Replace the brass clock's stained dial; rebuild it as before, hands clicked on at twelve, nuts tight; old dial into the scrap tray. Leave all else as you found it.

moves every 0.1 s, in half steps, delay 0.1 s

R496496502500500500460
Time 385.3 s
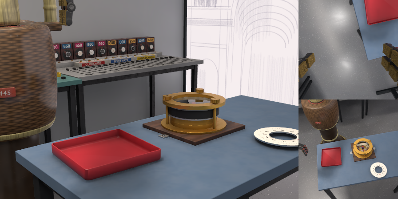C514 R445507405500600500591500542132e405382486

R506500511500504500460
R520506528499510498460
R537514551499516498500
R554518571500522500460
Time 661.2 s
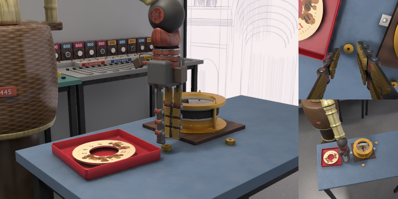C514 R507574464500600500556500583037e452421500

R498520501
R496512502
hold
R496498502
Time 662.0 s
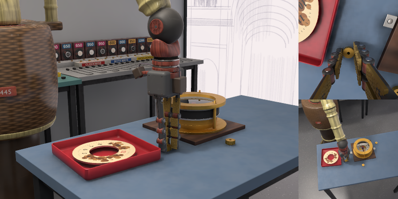C514 R507579464500600500556500583023e454424499

R498484501
R498470501500494500500
R496454502500464500500
R497446506500430500500
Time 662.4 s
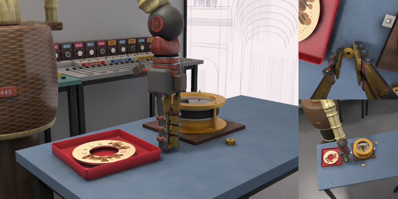C514 R507578464500600500556500583022e453422500

R498440513500410500500
R499438523501402502500
R500442534501398502500
R500446541500398500500
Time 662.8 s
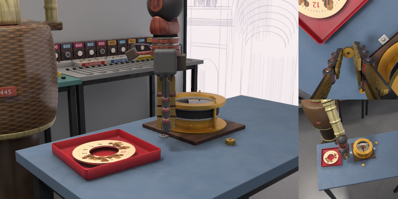C514 R507565466500600500498500600022e450413503

R500448546500398500500
R501450547500398500500
R501456552501398502500
R500466555501400502500
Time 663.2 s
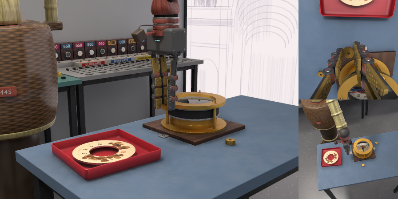C514 R508555475500600500430500572022e448404510

R500476559500398500500
R502486563500398500500
R502492567500398500500
R502496567502398499500
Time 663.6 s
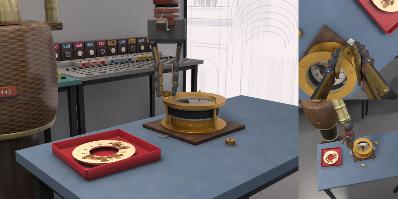C514 R508550488500600500400500505022e447399517

R499498562502398499500
R498502556500402500500
R498508542500416500500
R499516528501434502500
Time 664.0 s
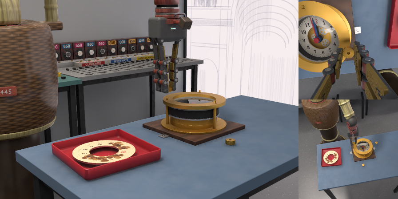C514 R509550501500600499423500436022e448397524

R499514514503462501500
R498508505502486499500
R497502499
hold
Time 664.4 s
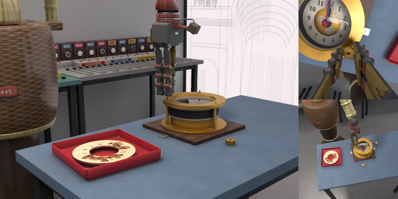C514 R509554505499600500447500415022e450399526

hold
hold
hold
R496498502
R496500502
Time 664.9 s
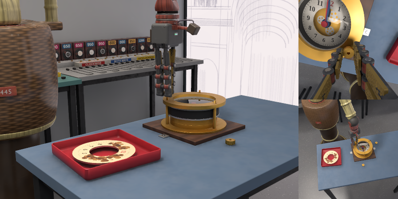C514 R509554504500600500446500416022e450400525

R496502502
R496502502
R496500502
R496500502
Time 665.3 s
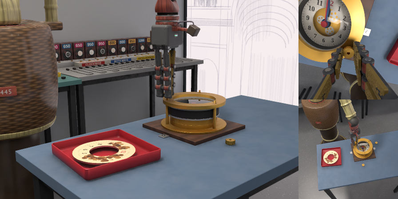C514 R509555505499600500446500416022e450400525

hold
R497500499
hold
hold
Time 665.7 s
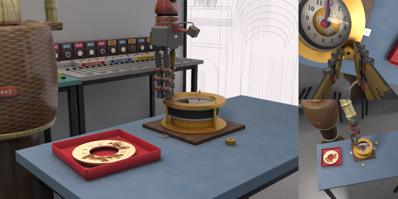C514 R509556505499600500446500416022e450401525

R496494502
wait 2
R496496502
R496500502
hold
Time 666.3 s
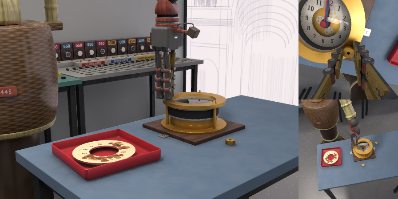C514 R509556505500600500446500416022e450401525

R496502502500508500500
R496502502500550500500
R496502502500594500500
R496502502500618500500
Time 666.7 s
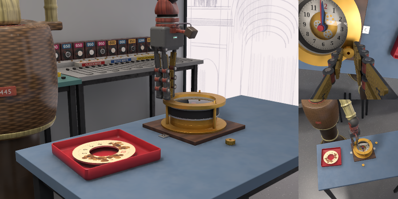C514 R509556505500600500435500424022e451401525

R496502502500624500500
R496502502500624500500
R496502502500624500500
R496502502500624500500
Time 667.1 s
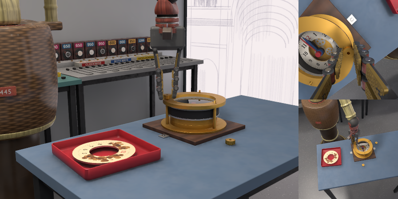C514 R509556504500600500401500512022e451401525

R496502502500624500500
R496502502500624500500
R496502502500624500500
R497500504500624500500
